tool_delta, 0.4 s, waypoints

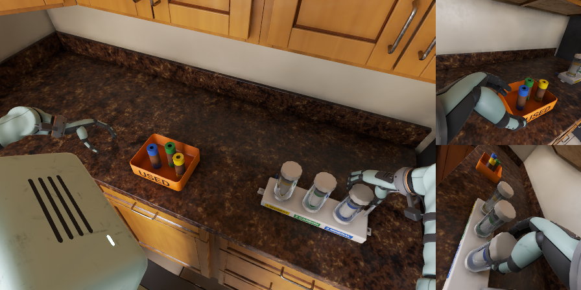R 388 607 336, 0 100 -1, -61 1 79, 51, tips 12 7 105, 18 71 105, 3 72 105. L -345 602 512, 65 66 -37, -50 1 -87, 56, tips 13 -5 104, 18 -74 105, 3 -73 105. Base. Camera 777, 1 77 64, 100 -1 0

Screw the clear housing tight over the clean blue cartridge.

R499500500500500575484t503535492i499476496m501486497 L500500500t500501500i500500500m500500500
